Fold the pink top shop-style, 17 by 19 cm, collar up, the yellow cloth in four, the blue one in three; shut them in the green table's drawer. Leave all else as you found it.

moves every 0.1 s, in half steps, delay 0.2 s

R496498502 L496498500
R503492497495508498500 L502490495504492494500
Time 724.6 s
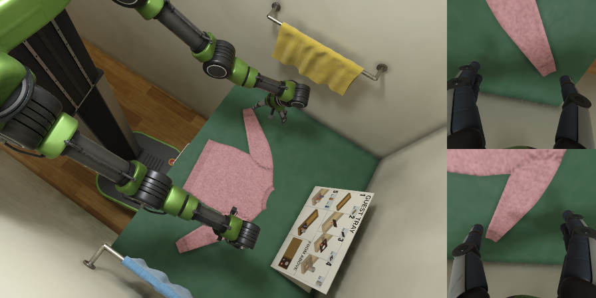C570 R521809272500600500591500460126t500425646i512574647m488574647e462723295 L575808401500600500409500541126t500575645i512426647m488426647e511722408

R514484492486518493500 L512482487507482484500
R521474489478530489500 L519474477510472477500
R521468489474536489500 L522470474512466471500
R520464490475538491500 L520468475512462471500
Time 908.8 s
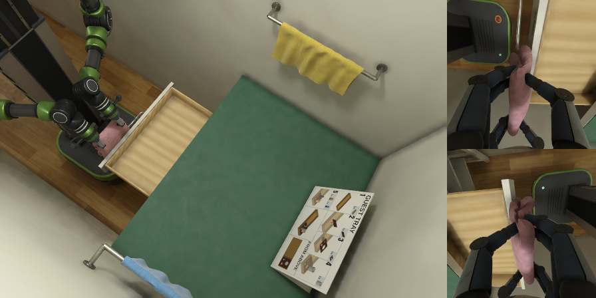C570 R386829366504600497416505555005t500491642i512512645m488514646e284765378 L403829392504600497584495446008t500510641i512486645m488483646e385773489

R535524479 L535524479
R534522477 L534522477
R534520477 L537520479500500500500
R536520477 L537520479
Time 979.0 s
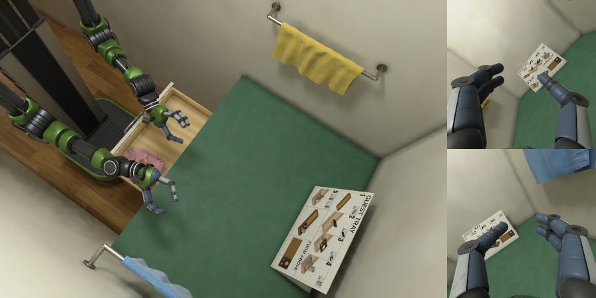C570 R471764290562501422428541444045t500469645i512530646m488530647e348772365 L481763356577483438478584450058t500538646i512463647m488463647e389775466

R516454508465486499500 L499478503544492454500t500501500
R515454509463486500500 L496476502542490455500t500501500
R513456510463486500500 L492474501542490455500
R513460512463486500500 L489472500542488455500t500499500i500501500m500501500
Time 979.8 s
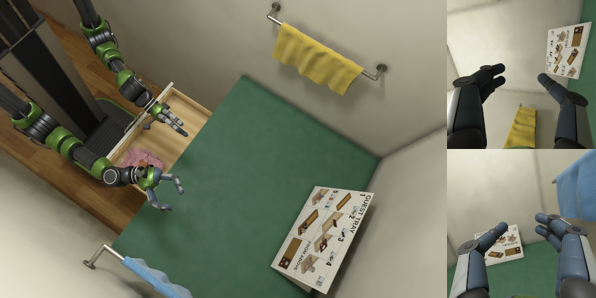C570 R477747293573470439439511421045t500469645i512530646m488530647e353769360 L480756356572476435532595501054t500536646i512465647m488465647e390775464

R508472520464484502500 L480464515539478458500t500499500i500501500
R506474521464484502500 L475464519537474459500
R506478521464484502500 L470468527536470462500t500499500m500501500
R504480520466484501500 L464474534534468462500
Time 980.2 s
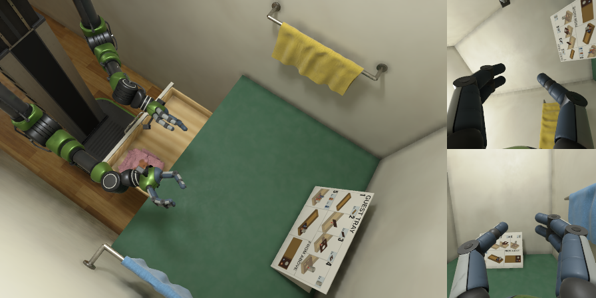C570 R480742296578459452446494416045t500469645i512530646m488530647e356768357 L477751357572473436553581525053t500535646i512466647m488466647e390775463

R503486518468484502500 L455480544533466465500t500495499i500504499m500503499
R501488519471486503500 L448484552529464466500t500499500i500501500m500501500
R500490517473486502500 L440486559526462468500i500501500m500501500
R498492516476488504500 L434486566520462470500t500501500
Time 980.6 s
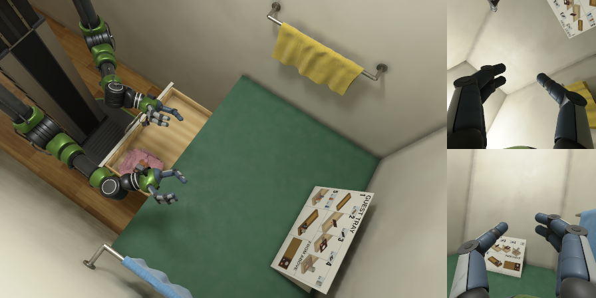C570 R481739299582452469454477414045t500469645i512530646m488530647e358766354 L472746362576470443562560550050t500534646i512467647m488467646e388775463

R497494514477488503500 L430486567517464472500m500501500
R497496514481490501500 L431486565511466474500t500499500i500501500
R498496512484490502500 L435488559507472475500
R497498510486492502500 L443488551504476477500
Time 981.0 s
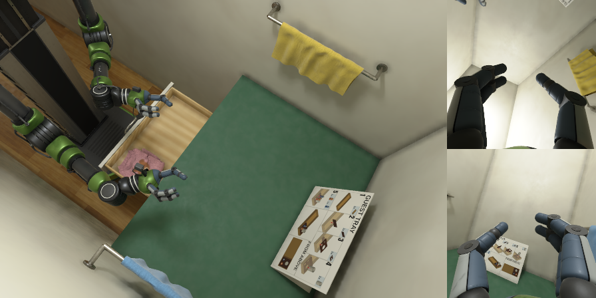C570 R481738302584450480460465416045t500469645i512530646m488530647e359765351 L464744371581464453559544568049t500533645i512468647m488468646e386775468

R497498508488494503500 L451490544501482482500i500501500m500501500
R497498508490494502500 L460492536500486485500
L472494527500490489500t500499500i500501500
L480496519500492494500m500501500
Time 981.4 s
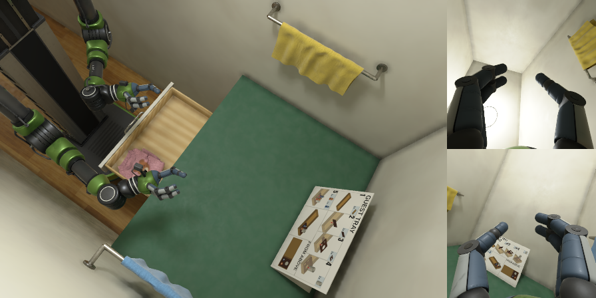C570 R481738304586450490465456417045t500469645i512530646m488530647e360764349 L453742382582454465552532579047t500532645i512468647m488468646e385775472

hold
L493498505499498498500
hold
hold
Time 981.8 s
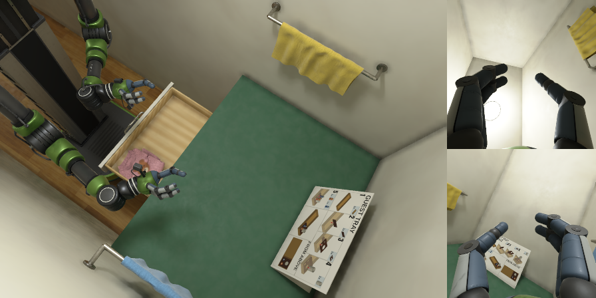C570 R481738304586450493467453418045t500469645i512530646m488530647e360764349 L449741385581451469549530582046t500532645i512469647m488469646e385775473

L499498503
hold
hold
hold
R497498503
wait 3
L500500504
R499506503e504506498 L500508504e500508500
R499520503e504520498 L499520503e500522500
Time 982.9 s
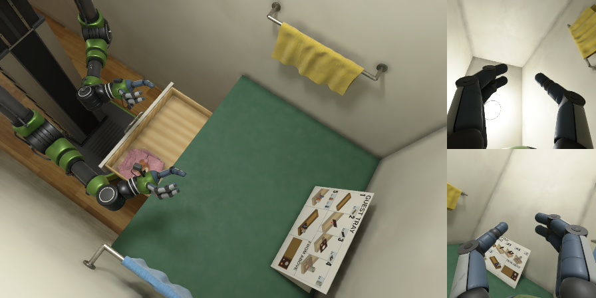C570 R481738304586450493467453418045t500469645i512530646m488530647e360764349 L449741385581450469549529582045t500532645i512469647m488469646e385775473

R499538503e504536498 L499538503e499538498
R499554503e502548499 L498554501e500548500
R499560503e502552499 L498562501e500554500
R499560503e502554499 L499562503e500554500
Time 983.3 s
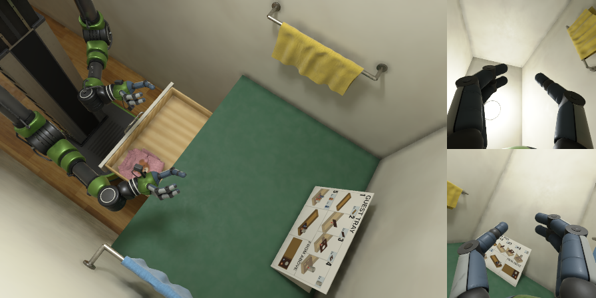C570 R481742305586450493467453418045t500469645i512530646m488530647e360767349 L449745386581450469549529582045t500532645i512469647m488469646e385778473

R499554503e502552499 L499556503e500554500
R499550503e501552497 L499552503e500554500
R499550503e501552497 L499550503e499554498
R499552503e501552497 L499552503e499554498
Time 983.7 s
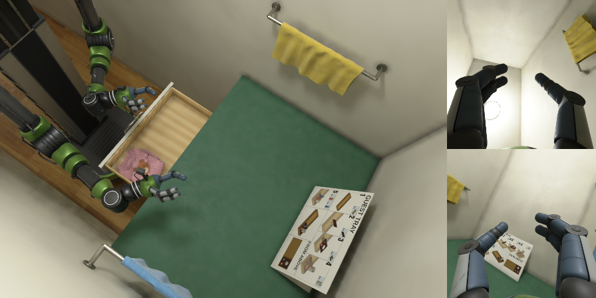C570 R481751305586450493467453418045t500469645i512530646m488530647e360776349 L449754385581450469549529582045t500532645i512469647m488469646e385787473

R499550503e501552497 L499552503e499554498
R498548501e501552497 L498548501e499554498
R498538501e503552497 L498540501e501554497
R496524502e503536497 L498524501e501538497
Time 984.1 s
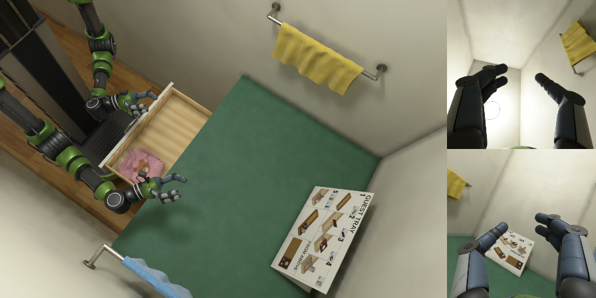C570 R481760305586450493467453418045t500469645i512530646m488530647e360784349 L449763386581450469549529582045t500532645i512469647m488469646e385796473

hold
hold
R499500503
hold
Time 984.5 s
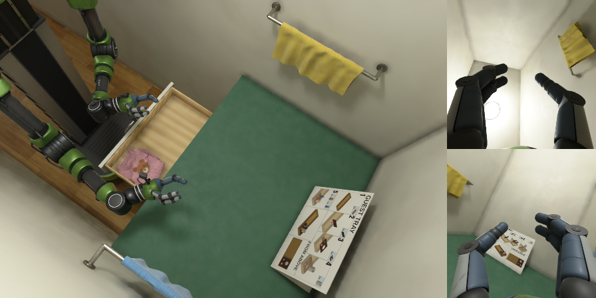C570 R481765304586450493467453418045t500469645i512530646m488530647e360791349 L449768385581450469549529582045t500532645i512469647m488469646e385803473

L499500503
hold
B501501501
B507503506
B517507514
R505502502498500501500 B526512522
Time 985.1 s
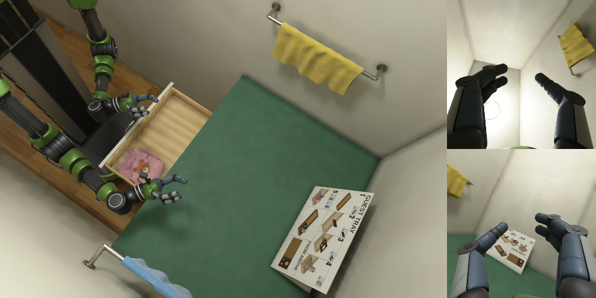C570 R481765305586450494467454418045t500469645i512530646m488530647e361791349 L449768386581450470549529582045t500532645i512469647m488469646e385803473

B535516530
B542520536
B548523541
B551525544
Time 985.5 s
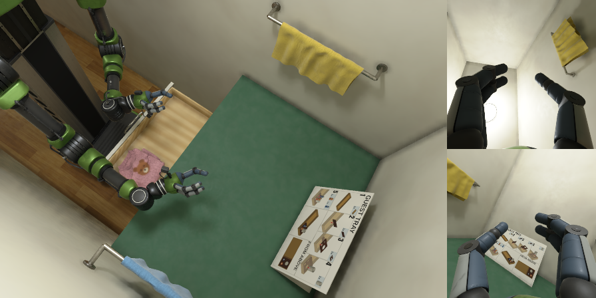C570 R504765314587450501473453416045t500469645i512530646m488530647e378791349 L466768392583450476542529586045t500532645i512469647m488469646e394803474

B553526547
B554527548
B554526547
B551525544
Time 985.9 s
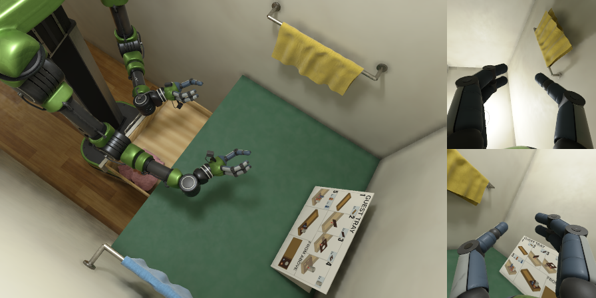C570 R545765336586450513485453413045t500469645i512530646m488530647e414791353 L497768408586450488530529591045t500532645i512469647m488469646e413803479

B547523541
B541520536
B534516530
B526512523
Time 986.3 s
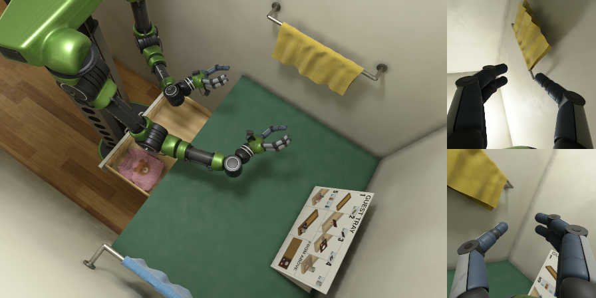C570 R582765363583450524497453412045t500469645i512530646m488530647e449791362 L524769428587450499518529594045t500532645i512469647m488469646e431803487

B517508515
B508503507
hold
hold
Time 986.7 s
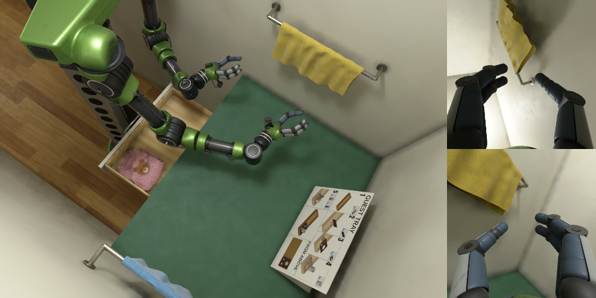C570 R597765377582450529502453412045t500469645i512530646m488530647e467791368 L535769438587450505512530595045t500532645i512469647m488469646e441803492

hold
hold
hold
hold
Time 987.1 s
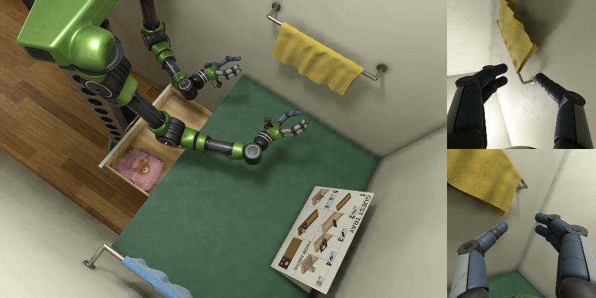C570 R595765376582450529502453412045t500469645i512530646m488530647e468791368 L534768437586450505512529595045t500532645i512469647m488469646e441803492

hold
hold
hold
hold
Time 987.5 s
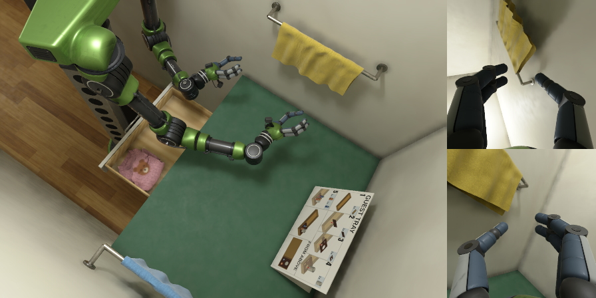C570 R596765376582450529502453412045t500469645i512530646m488530647e468791368 L534768437587450505512529595045t500532645i512469647m488469646e441803492

hold
R502498504 L503500501
R506496509499500498500 L508500503
R512494514 L519500503497498497500
R520494522498500496500 L530500505495496498500
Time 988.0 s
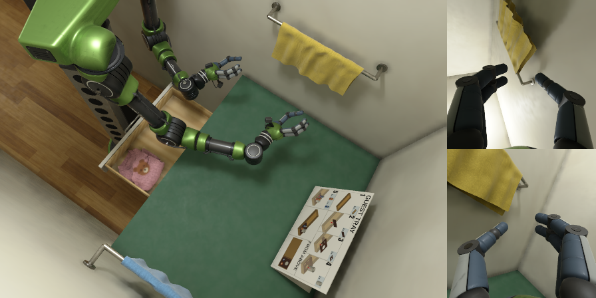C570 R596765376582450529502453412045t500469645i512530646m488530647e468791368 L534768437587450505512529595045t500532645i512469647m488469646e441803492

R527494530497500497500 L541500505494496496500
R533492534496500495500 L548500506494496496500
R537490537496500495500 L551502507491496495500
R537490539496500495500 L553502509491494495500
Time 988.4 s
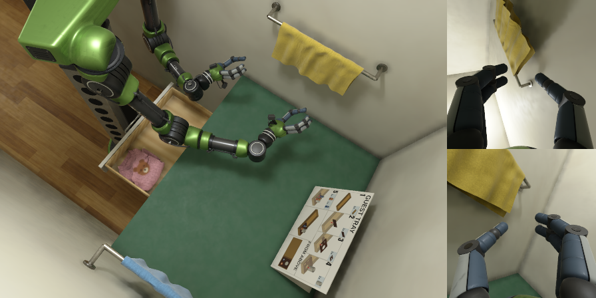C570 R600764380581449530502452412045t500469645i512530646m488530647e471790369 L540769438586449507511532594045t500532645i512469647m488469646e443803489

R537490539496500495500 L552502507491494495500
R537492539498500494500 L552502507492494497500
R536492535498500494500 L548502506494496496500
R530492531 L543500506494496496500
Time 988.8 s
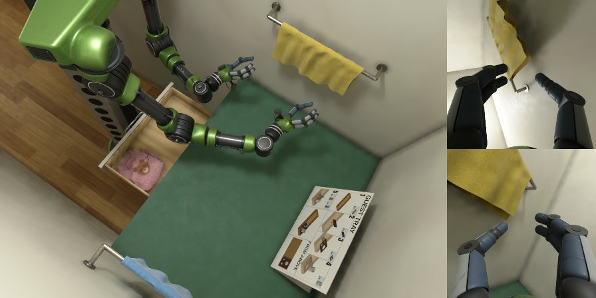C570 R607763386579447531500450413045t500469645i512530646m488530647e477786370 L549769439584447513509536593045t500532645i512469647m488469646e447802484

R521492524497500497500 L533500506
R513494516 L521500504
R506496510 L510498503497500499500
L503498501
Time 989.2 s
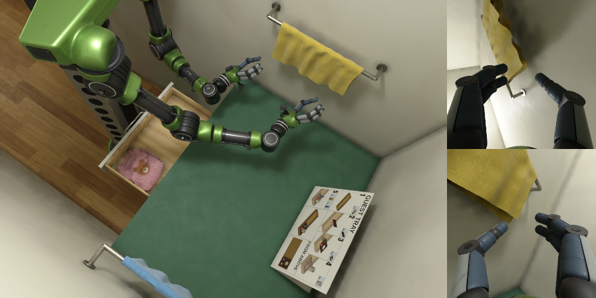C570 R612762390578446531499449414045t500469645i512530646m488530647e482783371 L556769440582445516508538592045t500532645i512469647m488469646e451802479

hold
hold
R501498502t500502500i500498500m500498500 L501498502t500498500i500503500m500503500
R503498503t500505499i500497500m500496499 L502498504t500495499i500504499
R509496505t500503500m500496500 L507496506t500497500i500503500
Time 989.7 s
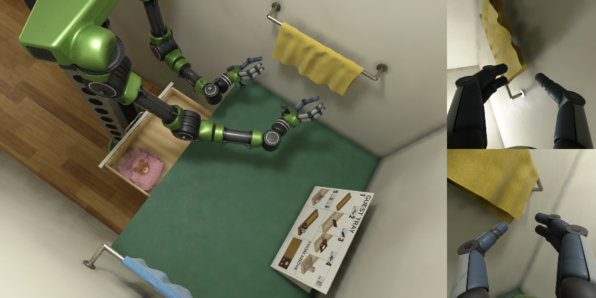C570 R613762391578446532499448414045t500469645i512530646m488530647e483782372 L557769440582445516508539592045t500532645i512469647m488469646e452801479

R511496506t500504499i500498500m500497499 L512494508t500496499i500503499m500503499
R519494510t500511497i500492498m500491498 L517492510t500489497i500509498m500509498
R522492512t500504500i500496500m500496500 L522488512t500496500i500504500m500504500
R528490515t500499501i500500501m500501501 L524486512t500501501i500500501m500500501
